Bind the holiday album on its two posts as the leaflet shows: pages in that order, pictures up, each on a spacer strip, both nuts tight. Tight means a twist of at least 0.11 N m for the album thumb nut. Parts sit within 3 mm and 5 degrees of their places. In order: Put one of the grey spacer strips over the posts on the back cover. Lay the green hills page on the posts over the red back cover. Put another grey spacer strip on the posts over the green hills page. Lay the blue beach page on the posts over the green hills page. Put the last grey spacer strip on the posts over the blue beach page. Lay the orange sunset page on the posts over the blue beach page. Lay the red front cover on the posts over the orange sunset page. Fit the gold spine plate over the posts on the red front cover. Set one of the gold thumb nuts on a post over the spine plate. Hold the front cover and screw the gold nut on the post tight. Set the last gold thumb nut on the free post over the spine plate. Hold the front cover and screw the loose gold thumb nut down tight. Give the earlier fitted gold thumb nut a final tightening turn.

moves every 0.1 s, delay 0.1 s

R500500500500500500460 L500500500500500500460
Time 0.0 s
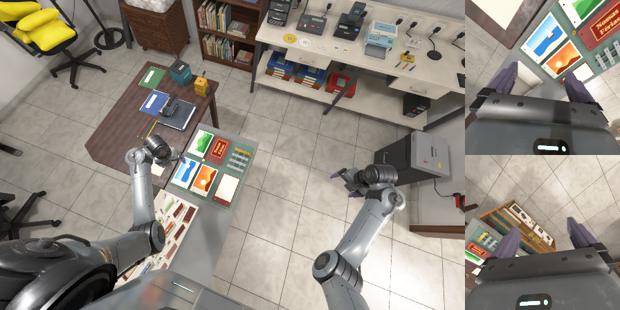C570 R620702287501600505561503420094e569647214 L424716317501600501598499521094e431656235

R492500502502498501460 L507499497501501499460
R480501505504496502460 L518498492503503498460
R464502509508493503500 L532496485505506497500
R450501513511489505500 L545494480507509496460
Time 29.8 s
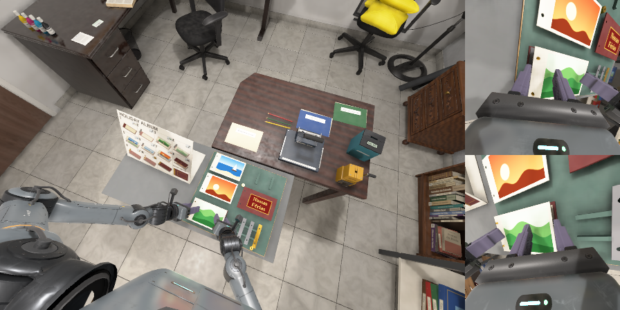C568 R488734257476584548584543468044e535644159 L455734269551584520584456468044e373615258

hold
R499500501 L501501499
R499501501
L501501499
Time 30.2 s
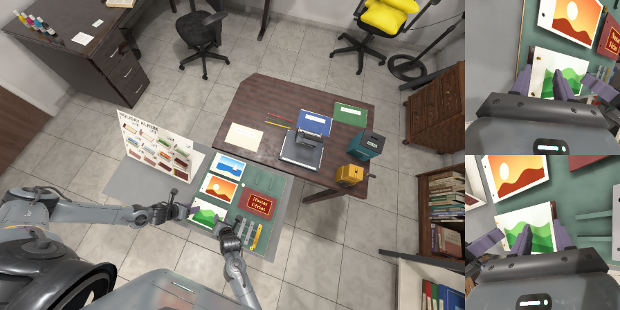C568 R488734257476584548584543468044e535644159 L455734269551584520584456468044e373616258

hold
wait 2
R498501501 L501501500
R499503501 L501503500
R500504500 L500503500
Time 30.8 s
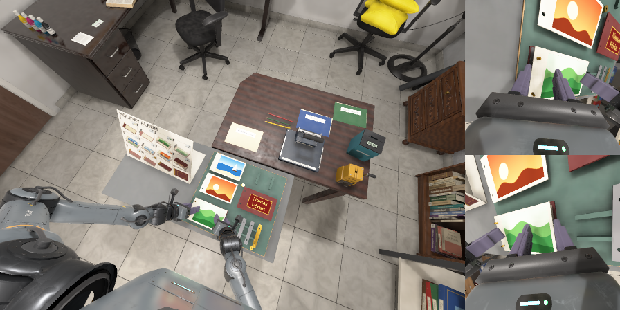C568 R488735257476584548584543468044e535644159 L455735269551584520584456468044e373616258

R501504500 L499503500
R502503499 L497502501
R504501499 L496501502
R504500499 L496500502
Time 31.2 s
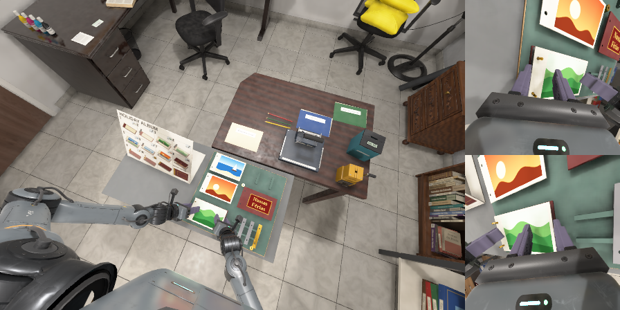C568 R488736257475584548584543468044e536644160 L454736269551583520584456468044e374617258

R503501499 L497500501
hold
hold
hold
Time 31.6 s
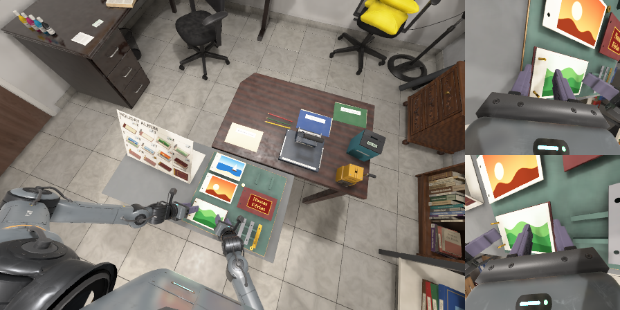C568 R490736256475584548584543468044e536644159 L453736270551583520584456468044e373616258

R502492499 L498492501
R504483500 L498484501500500501488
R506478506e501497492 L503480499501500502500
R510477515e500499498 L513479495503500502500
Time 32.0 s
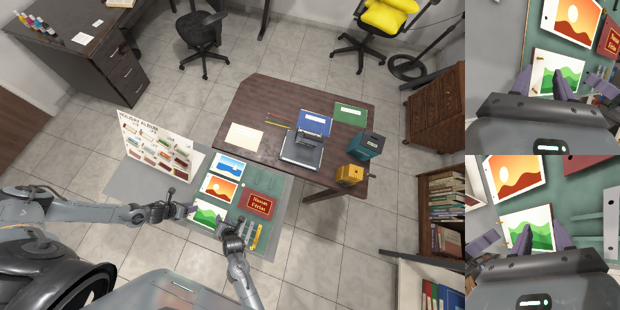C568 R491732257475584548584543468044e537644157 L453732270550584520584457468044e371614258

R515484531e501505514 L529485489505499504500
R518492544e501510529 L542494483507499506500
R520495550500501500500e501511536 L549498480508499507500
R520495551e501509539 L549499479508499508500
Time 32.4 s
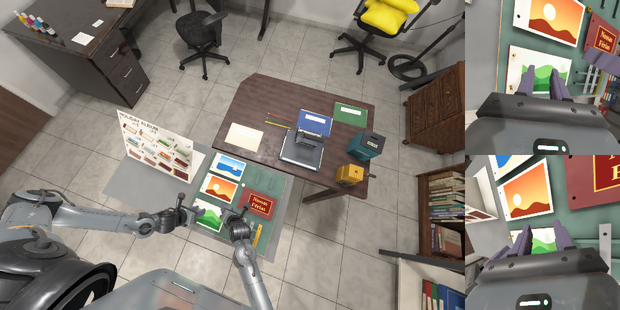C568 R497725272475584549584543468044e537646163 L467726265544585528587466465032e374618256

R519498551e500508542 L548500480508499508500
R519501551e501506544 L548501480508499507500
R519504550e503503547 L548504479508499507500
R519506549e504500549 L548506480509499508500
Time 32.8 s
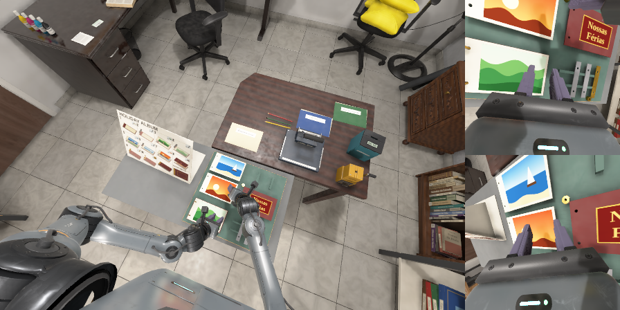C568 R505725295475584549584544467044e537649182 L489726256534586538591481463032e392636248

R519507550e511497552 L549507481509499508500
R519507548e516494553 L546506481508499507500
R515505538 L537504485506499506500
R509503524 L526503489504499504500
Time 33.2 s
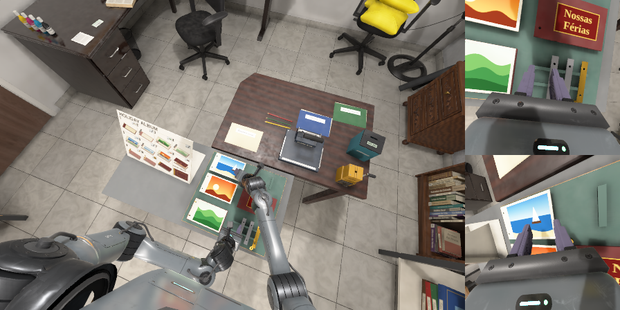C568 R514728317476584549584543467044e542648205 L510729247524584549593496463032e421649238

R503502511 L512502494502499502500
L503500497501500501500
hold
hold
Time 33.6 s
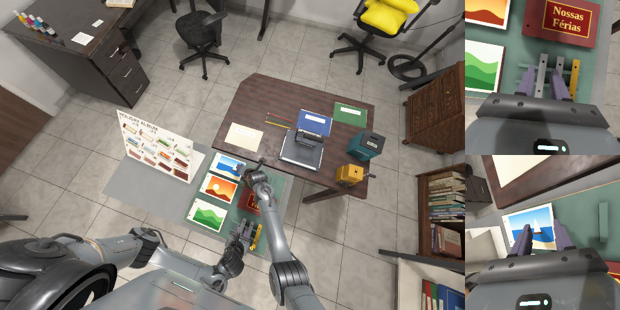C568 R515729321475584548584544467044e543646213 L515730245520583552593500463032e432650233

L501506501
L501511501
L501514500500499500500
L501515499
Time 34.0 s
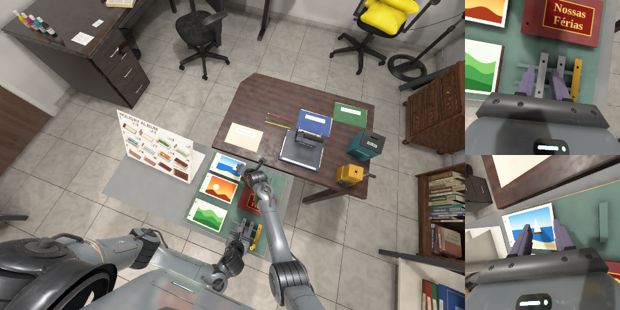C568 R515729321476584549584543467044e543646213 L515733246520583552593500464032e433650233

L501511499
L500506500
L499503501
hold
